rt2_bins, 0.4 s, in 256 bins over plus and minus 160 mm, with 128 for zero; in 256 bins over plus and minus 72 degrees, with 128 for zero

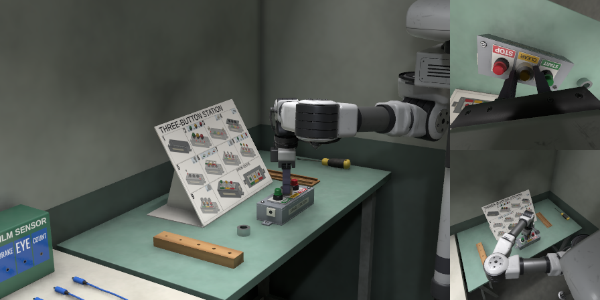R 596 55 75, -1 0 -100, -49 87 1, 34. Camera -209 1552 675, 54 -80 -28, -83 -56 -1

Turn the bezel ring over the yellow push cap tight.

0 128 128 128 127 128 41 201
